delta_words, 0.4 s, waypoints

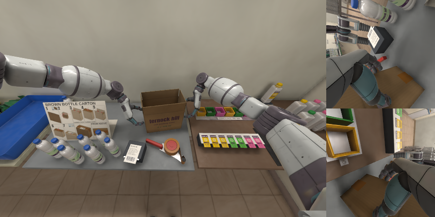R 167 609 582, -72 69 6, 27 35 -90, 95, tips 13 -2 152, 34 110 155, 7 116 155. L -164 606 514, 64 70 32, -10 -34 94, 84, tips 23 -5 153, 34 -110 155, 9 -111 154. Base. Head 0 46. Camera 1531, 0 72 70, 100 0 0

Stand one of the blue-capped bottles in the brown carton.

R right 34 up 55 away 6 tipaway 0 close 9t507507501i500500500m502495500 L left 34 up 55 near 7 tipaway 0 open 1t498500500i500499500m500500500 B500500500 E501500
